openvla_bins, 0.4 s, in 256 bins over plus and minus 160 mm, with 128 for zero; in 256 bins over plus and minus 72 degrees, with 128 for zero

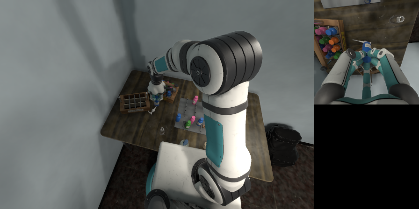R -2 -50 832, 1 52 85, -96 23 -14, 18, tips 0 -16 147, 16 -5 147, 10 15 147, -10 14 146, -16 -5 146. Base. Camera 923, 0 -52 -86

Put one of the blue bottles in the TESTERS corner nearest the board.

62 104 150 128 126 125 5 128 128 128 128 128 128 128 128 128 128 128 128 128 128 128 128 128 128
